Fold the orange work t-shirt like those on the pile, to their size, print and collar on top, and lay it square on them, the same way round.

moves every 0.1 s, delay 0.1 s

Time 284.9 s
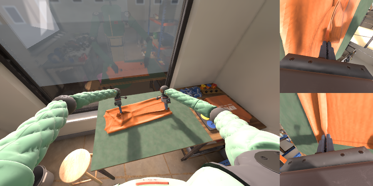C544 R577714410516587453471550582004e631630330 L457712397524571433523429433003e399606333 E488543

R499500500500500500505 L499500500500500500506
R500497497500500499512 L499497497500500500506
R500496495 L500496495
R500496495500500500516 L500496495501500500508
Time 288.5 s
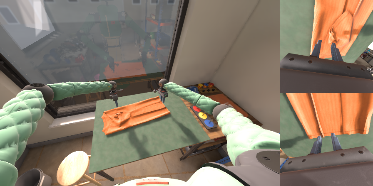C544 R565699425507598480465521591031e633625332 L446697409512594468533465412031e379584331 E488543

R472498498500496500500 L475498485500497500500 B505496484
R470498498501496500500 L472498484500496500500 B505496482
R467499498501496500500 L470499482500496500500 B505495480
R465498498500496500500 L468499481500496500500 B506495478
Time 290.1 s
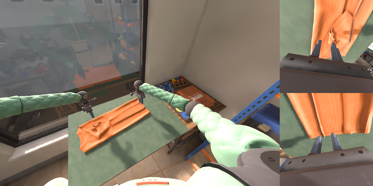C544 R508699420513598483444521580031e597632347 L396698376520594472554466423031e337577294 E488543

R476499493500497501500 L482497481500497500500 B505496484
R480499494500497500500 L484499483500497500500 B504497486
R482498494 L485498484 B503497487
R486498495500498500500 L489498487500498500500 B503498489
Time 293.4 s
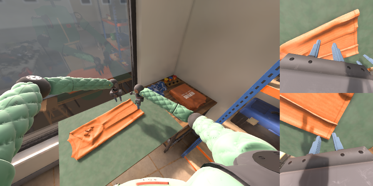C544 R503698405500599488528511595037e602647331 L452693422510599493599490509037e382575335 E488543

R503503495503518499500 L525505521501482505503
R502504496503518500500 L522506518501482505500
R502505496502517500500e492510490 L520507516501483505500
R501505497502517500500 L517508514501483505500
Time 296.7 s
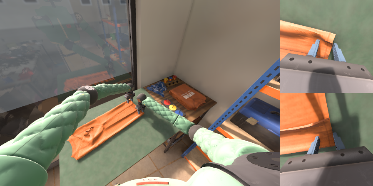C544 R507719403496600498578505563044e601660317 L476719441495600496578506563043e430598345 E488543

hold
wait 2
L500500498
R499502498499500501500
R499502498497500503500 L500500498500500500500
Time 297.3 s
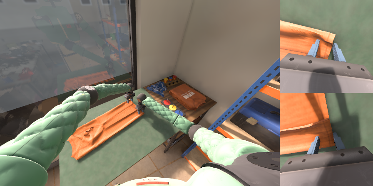C544 R507719403496600497578505563044e601659317 L476719441495600496578506563043e430598345 E488543

R499502498496500504495 L500500498500500500495
R498502497497500504500 L499500497500500501500
R497501496499500503490 L497500496500500501490
R496501496499500502500 L497500496
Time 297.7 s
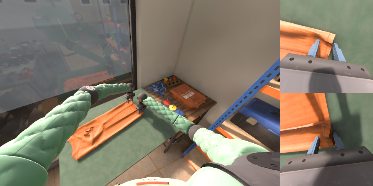C544 R507719403492599493577511563039e601660317 L476719441494600495578507563040e431598345 E488543

R495501495498500502493 L497500495499500500494
R494501495497500503500 L497500495499500501500
R495501495497500503495 L497500495499500501494
R495501495498500503500 L497500495499500502500
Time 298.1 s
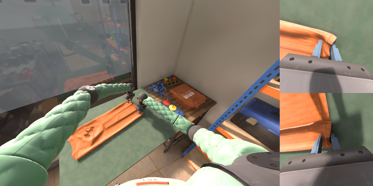C544 R506719402489599491577514562028e601660316 L475719440493600494577509563028e431598345 E488543

R495501496498500502494 L497501495499500502495
R494501495 L497500496498500502500
R495500496500500501494 L497500496498500502494
R496500496 L496500495
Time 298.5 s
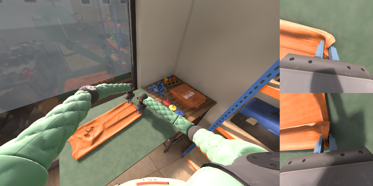C544 R505719401487599489577517562017e600661316 L474719439490599492577513562017e432598345 E488543

R497500497500500500497 L496500495500500500496
R496499497 L496500495
R497499497500500500497
L498500497
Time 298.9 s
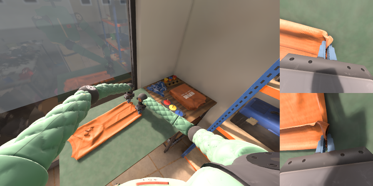C544 R504719400487599489577517562008e600661316 L473719438489599491577514562007e431598345 E488543

R500500499500500500503
hold
hold
R499498499 L499498498
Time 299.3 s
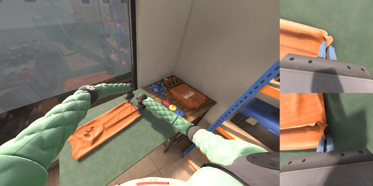C544 R504719400486598489577518562006e600661315 L473719438489599491577514562007e431597345 E488543

hold
hold
hold
R500499499
hold
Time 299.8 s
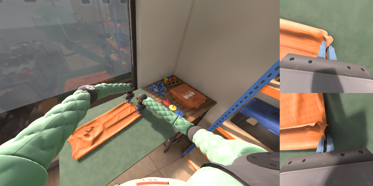C544 R504719400486598489577518562006e600661315 L473719438489599491577514562006e430597345 E488543

hold
R499499499500500500495
hold
hold
R500499499
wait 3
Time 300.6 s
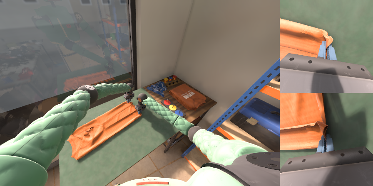C544 R504719400486598489577518562004e600661315 L473719438489599491577514562006e430597345 E488543

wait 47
R500496498 L498495498
R500492498501500499500 L497492498501500499500
R499488498 L497488498
R498485497501500499500 L497485498501500499495
R497482496501500499500 L497481497501500499500
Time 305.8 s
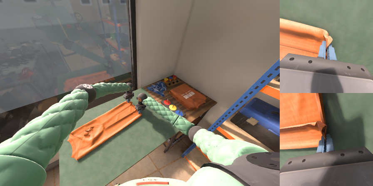C544 R504716399487599490577517562004e601660315 L472717438490599491577513562006e427595345 E488543

R496479496501500499500 L496479495501500499500
R495477495501500498500 L494475494501500499500
R494475494 L493474493501500499500
R492473492501500498500e491498507 L492472493501500498500
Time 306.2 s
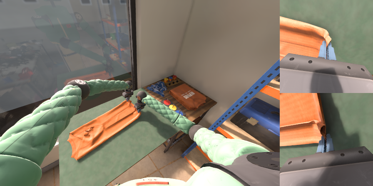C544 R502708398489599491577514562004e602659317 L471709436491599493577511562004e419587346 E488543

R490470491 L490471491501500498500
R487469489501500498500e493493513 L487468490501500498500
R486468489e499484521 L486467488
R485467487501500498500e497484521 L485466486501500499500
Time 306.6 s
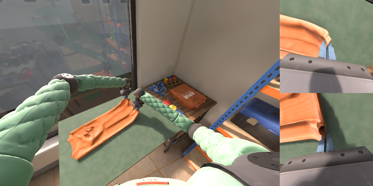C544 R499697395491599493577512562004e601658319 L467697433494600495578508563004e407577345 E488543

R484466486501500498500e496483522 L483466485501500498500
R480467483501500498500e494483524 L480467484501500498500
R479466483501500498500e494479527 L478467483501500498500
R477469481501500499500e494474529 L478468481501500499500
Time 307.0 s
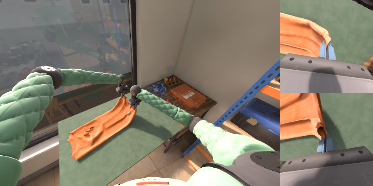C544 R492683389494600495578508562004e602650328 L460684428496600496578506563004e393565342 E488543

R477469480501499499500e493471531 L476469480501500499500
R477472479501500498500e488475527 L476472479501500498500
R476473479501500498500e485474528 L475473479501500498500
R475475479501500498500e485470530 L475475479501500498500
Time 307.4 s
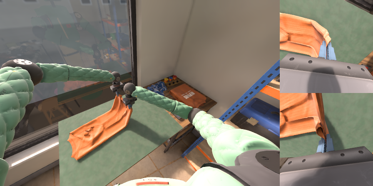C544 R483671381496600497578505563004e601640339 L451671420498600498578503563004e379555335 E488543

R476477480e483474527 L475478479
R476480479501500499500e481475524 L476480479501500499500
R477483479501500499500e479479520 L478482480501500499500
R478484481501500499500e478478520 L478484481501500499500
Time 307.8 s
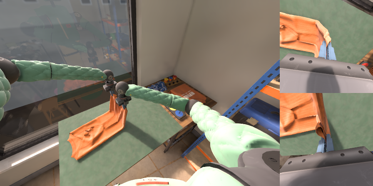C544 R473662373498600498578503563004e596629349 L441662412500600500578500563004e366548327 E488543

R479487481501500499500e479480518 L479487482501500499500
R481488483501500499500e478485514 L481489482501500499500
R482490484e479484513 L482490484
R485493486500500499500e482482513 L485492486500500499500
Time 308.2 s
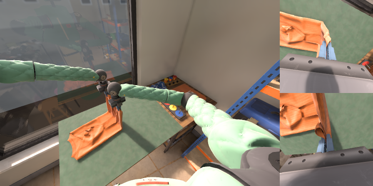C544 R464657366500600500578500563004e588621357 L432657404502600501578498563004e356544319 E488543

R488494488501500499500e483487510 L488494488
R494496492 L493496492
hold
L502498499
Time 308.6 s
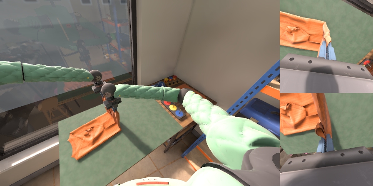C544 R459655362501600501578499563004e583616361 L427655400503600501578497563004e351542313 E488543

L502499499501500500500
hold
hold
hold
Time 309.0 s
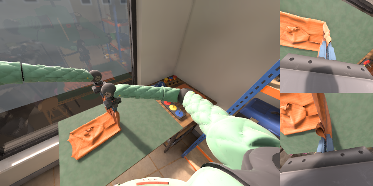C544 R458655362501600501578499563004e583616360 L427655400503600502578497563004e350542313 E488543

hold
L502497500
R502499499 L503497500
hold
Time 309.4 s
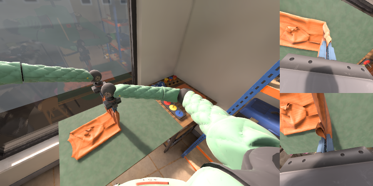C544 R459655362501600501578499563004e583616361 L427655400503600502578496563004e351542313 E488543

R502499499
hold
hold
hold
hold
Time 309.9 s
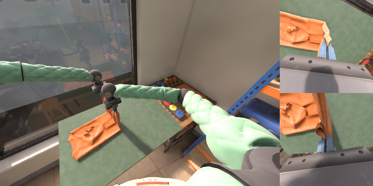C544 R459655362501600501578499563004e583616360 L427655400503600502578496563004e351542313 E488543

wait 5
R499496497 L499496497
R497494495501500499500 L497493495
R494492493e489492505 L495491493501500499500
R493491492e489486508 L493491493
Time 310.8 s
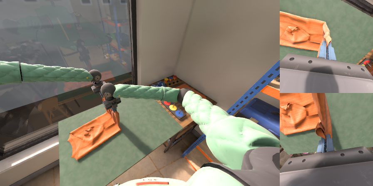C544 R458654361501600501578498563004e582616361 L426654399503600502578497563004e349542312 E488543

R492491492501500499500e488481511 L492491492
R492492491e486486508 L492492491
R491492490500500499500 L490492490501500499500
R489492489500500499500 L489493489
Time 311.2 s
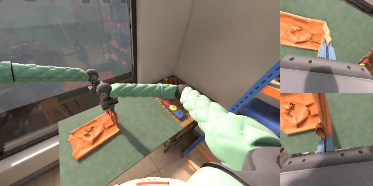C544 R454652358503600503578496563004e578609364 L423651396504600503578495563004e346540308 E488543

R487494488501500499500 L487494487501500499500
R485494487502500499500e478488507 L486494486501500499500e491501489
R484496485502500498500e476480510 L484496485501500499500
R484497484e475484507 L483497484501500499500
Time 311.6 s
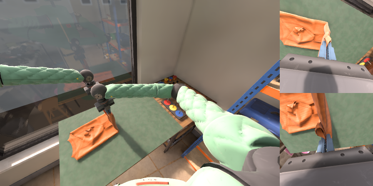C544 R448650353504600503578495563004e571607366 L417649392505600504578493563004e340539301 E488543

R483500483501500499500 L482500484501499498500
R481501482501500499500 L482501483
R479504481501500498500 L480504481501500499500
R479506481501500498500e468494500 L479506480502500499500
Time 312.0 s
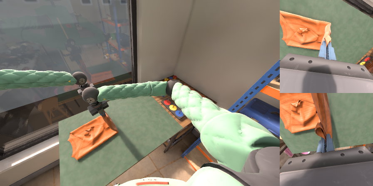C544 R441650347506600505578492562004e561604368 L409649386508600506577490563004e334540292 E488543

R478508480502500499500e468485503 L478509480502500498500
R478509480502499499500e468490500 L477510480
R478513479501500498500e467503494 L477513479501500499500
R478516479501500498500 L478514479502500499500
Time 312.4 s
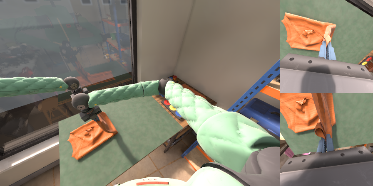C544 R431654339508599507577489563004e548600368 L400654378510599508577488563004e327542281 E488543

R478517480502500499500 L478517480
R477519480502500499500 L478520480501500499500e490519480
R478522480502500499500 L478522480501500498500e489526477
R479523480501500498500 L478523481502500498500
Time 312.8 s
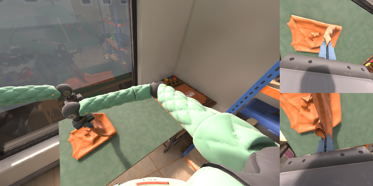C544 R421662331511599509577486562004e536604364 L390661370511599509577485562004e322548271 E488543

R479525481501500498500 L479524481502500498500
R480527481501500499500 L481526482
R482527483502500499500 L482527483501500499500
R483527485502500499500 L483528484502500499500
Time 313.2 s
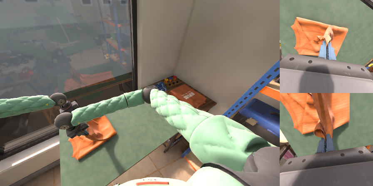C544 R413674324514599510577483562004e525610359 L381673363514598511576482562004e319556261 E488543

R484528485 L484528485502500499500
R485528486501500499500 L485528486501500499500e500511499
R487528488502500499500 L487528488501500499500
R489528488 L488527489501500499500
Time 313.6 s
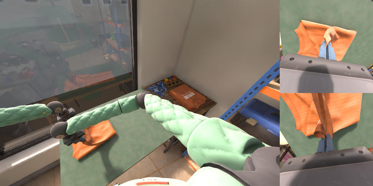C544 R405686318516598512576480562004e516615352 L374685357516598513576480562004e317560256 E488543

R490526490501500499500 L490526489501500499500e501521498
R491526490 L491526490501500499500e501523497
R492525492501500499500 L492525491502500499500
R493522493e488518480 L494522494
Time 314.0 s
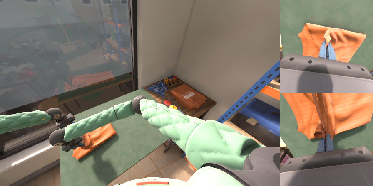C544 R400697314517598513576478561004e509620346 L369697353517598514576478561004e317566253 E488543

R495521494501500499500e490519480 L495520495
R497520494 L497519495501500499500
R497517496 L497517495
R497514497501500500500 L498515495
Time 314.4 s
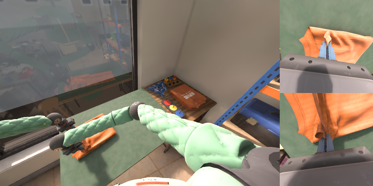C543 R398707312518597514576477561004e506626340 L366706351518597515576476561004e318570254 E488543

R499508497 L499508498
hold
hold
hold
